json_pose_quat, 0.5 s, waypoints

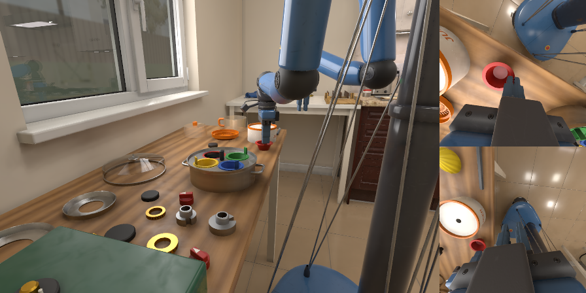R 289 -312 147, 0 0 -100, -80 -60 0, 17. L 334 -75 50, 0 0 -100, -64 77 0, 3. Base. Camera -119 745 322, 61 -73 -30, -77 -64 -3
{"right": {"position": [0.289, -0.312, 0.147], "rotation": [0.001, -0.895, 0.445, -0.001], "gripper": 0.017}, "left": {"position": [0.334, -0.075, 0.050], "rotation": [0.001, 0.338, -0.941, 0.000], "gripper": 0.003}, "base": [0.000, 0.000, 0.000]}

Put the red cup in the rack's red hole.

{"left": {"position": [0.339, -0.058, 0.141], "rotation": [0.000, 0.418, -0.908, 0.002], "gripper": 0.000}}
